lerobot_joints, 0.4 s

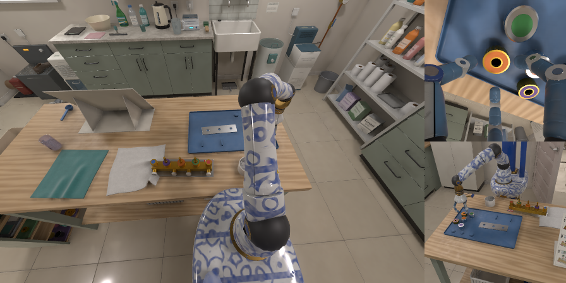R joints -7 50 -45 89 40 59 -50, 539 -201 936, 0 0 -100, 100 0 0, 57, tips 0 -36 146, 32 18 146, -32 18 147. Torso joints 573. Base. Head -4 54. Camera 13 146 1588, 59 -4 -81, -7 -100 0
{"j1.pos": -6.6, "j2.pos": 49.6, "j3.pos": -45.5, "j4.pos": 88.8, "j5.pos": 39.6, "j6.pos": 58.9, "j7.pos": -49.9, "grip.pos": 40, "thumb_x.pos": 0.0, "thumb_y.pos": -36.4, "thumb_z.pos": 146.5, "index_x.pos": 31.8, "index_y.pos": 18.4, "index_z.pos": 146.1, "middle_x.pos": -31.8, "middle_y.pos": 17.9, "middle_z.pos": 146.6, "t1.pos": 572.8, "forward.pos": 0.0, "left.pos": 0.0, "turn_left.pos": 0.0, "pan.pos": -4.0, "tilt.pos": 54.0}

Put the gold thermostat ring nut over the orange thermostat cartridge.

{"j1.pos": -6.4, "j2.pos": 50.5, "j3.pos": -44.9, "j4.pos": 89.4, "j5.pos": 40.4, "j6.pos": 57.6, "j7.pos": -49.4, "grip.pos": 40, "thumb_x.pos": 0.0, "thumb_y.pos": -36.5, "thumb_z.pos": 146.0, "index_x.pos": 31.9, "index_y.pos": 18.4, "index_z.pos": 146.1, "middle_x.pos": -32.0, "middle_y.pos": 18.4, "middle_z.pos": 147.1, "t1.pos": 572.7, "forward.pos": 0.0, "left.pos": 0.0, "turn_left.pos": 0.0, "pan.pos": -4.0, "tilt.pos": 54.0}
